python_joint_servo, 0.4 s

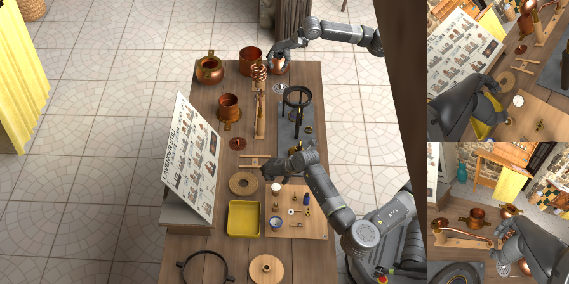R joints 122 32 -89 60 90 -66 35, 731 -191 233, 4 26 -97, 100 -2 4, 31, tips 15 24 125, 24 69 125, 6 70 126, -10 40 66, -21 39 59. L joints 118 66 -90 108 78 -68 36, 567 295 139, 3 -1 -100, -99 17 -4, 49, tips 15 -15 124, 24 -79 125, 7 -79 125, -10 -40 66, -22 -40 59. Torso joints 133. Base. Camera 252 1388 1636, 30 -59 -75, -92 -40 -5
right.servo_j([2.130, 0.561, -1.553, 1.039, 1.566, -1.150, 0.613])
right.gripper.move(0.031)
right.move_thumb(0.015, 0.024, 0.125)
right.move_index(0.024, 0.069, 0.125)
right.move_middle(0.006, 0.070, 0.126)
right.move_ring(-0.010, 0.040, 0.066)
right.move_little(-0.021, 0.039, 0.059)
left.servo_j([2.062, 1.148, -1.563, 1.884, 1.358, -1.188, 0.623])
left.gripper.move(0.049)
left.move_thumb(0.015, -0.015, 0.124)
left.move_index(0.024, -0.079, 0.125)
left.move_middle(0.007, -0.079, 0.125)
left.move_ring(-0.010, -0.040, 0.066)
left.move_little(-0.022, -0.040, 0.059)
torso.move(0.133)
base.move(0.000, 0.000, 0.000)

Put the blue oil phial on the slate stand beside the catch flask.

right.servo_j([2.128, 0.561, -1.552, 1.035, 1.567, -1.149, 0.609])
right.gripper.move(0.030)
right.move_ring(-0.010, 0.041, 0.065)
left.servo_j([2.062, 1.145, -1.563, 1.883, 1.357, -1.188, 0.625])
left.move_ring(-0.010, -0.041, 0.066)
left.move_little(-0.021, -0.040, 0.059)
base.move(0.013, -0.082, 0.155)
